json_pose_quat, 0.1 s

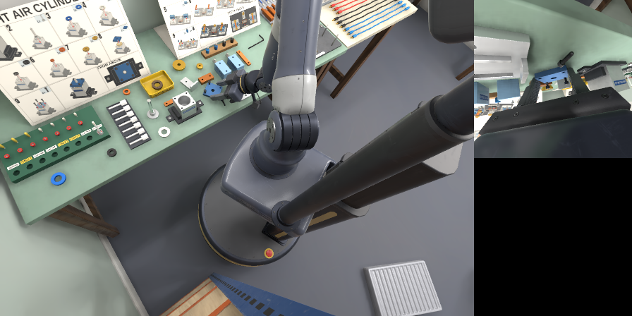R 364 -137 819, 72 16 -68, -23 97 -1, 57. Base. Camera 76 396 1608, 10 -40 -91, -85 -52 13
{"arm": {"position": [0.364, -0.137, 0.819], "rotation": [0.400, -0.106, 0.910, 0.040], "gripper": 0.057}, "base": [0.000, 0.000, 0.000]}

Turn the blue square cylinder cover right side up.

{"arm": {"position": [0.364, -0.137, 0.817], "gripper": 0.048}}
